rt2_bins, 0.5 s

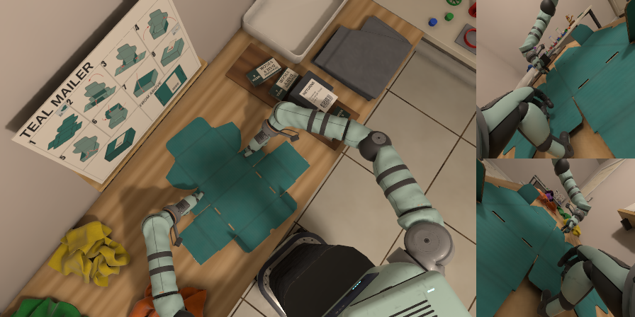R 603 -131 15, 1 21 -98, 9 97 21, 32, tips 14 8 92, 13 68 91, 5 37 62. L 602 140 14, 2 -21 -98, -9 97 -21, 32, tips 13 -8 92, 13 -68 91, 5 -37 62. Base. Camera 429 102 1197, 16 -15 -98, -66 -75 0

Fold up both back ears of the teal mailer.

0 126 149 160 182 123 127 175 128 130 126 128 128 128 128 128 128 127 108 161 72 123 128 174 127 126 126 128 128 128 128 128 128 128 128 128
